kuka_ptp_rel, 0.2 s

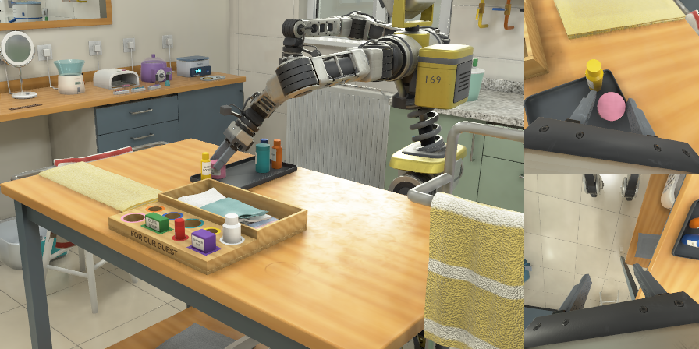R joints 100 10 -92 86 -80 90 -121, 429 25 183, 0 1 -100, -31 95 1, 75. L joints 88 81 -116 120 32 -73 -73, 409 453 48, 43 49 -76, 76 -66 0, 54. Torso joints 433. Base. Camera -644 1752 553, 54 -78 -31, -82 -57 1

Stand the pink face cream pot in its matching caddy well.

L: GRIP(52.1)
